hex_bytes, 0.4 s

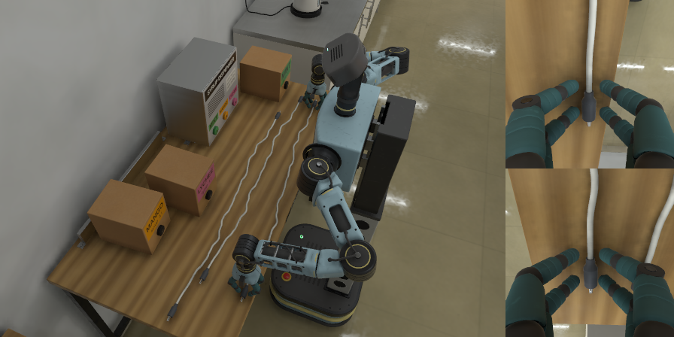R 281 1244 1445, 2 100 4, -94 0 33, 21, tips 19 -19 131, 19 18 131, -19 18 131, -19 -20 131. L -22 1246 562, -1 100 -4, 95 0 -32, 23, tips 19 19 131, 19 -20 131, -19 -20 131, -19 20 131. Base. Camera 2118, 0 76 65, 100 0 0

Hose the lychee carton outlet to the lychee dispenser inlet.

8017FA829800800800FFF80084B8008007C08008007EF801800810801802806825800800800EC38007C78008008438008008448008007BA800800800800
